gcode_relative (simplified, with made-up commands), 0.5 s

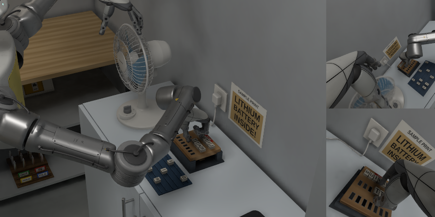R 704 12 884, 1 0 -100, 96 29 1, 20, tips 15 26 134, 16 77 135, 6 47 79, -11 44 70. L 465 144 1248, 0 0 -100, -100 0 0, 104, tips 9 10 133, 25 -112 135, 6 -113 135, -11 -113 131. Base. Camera 355 -1420 1990, 13 82 -56, 99 -16 1

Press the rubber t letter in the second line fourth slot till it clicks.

T1 G91 G1 X-17.3 Y-4.7 Z-6.4 A0.0 B0.0 C0.0 S14.8
T1 M100 (thumb) 0.4 1.2 0.0
T1 M100 (index) 0.5 -5.6 0.1
T1 M100 (middle) 0.1 -0.1 0.9
T1 M100 (ring) -0.2 -1.2 1.0
T2 G91 G1 X-0.4 Y-0.1 Z0.2
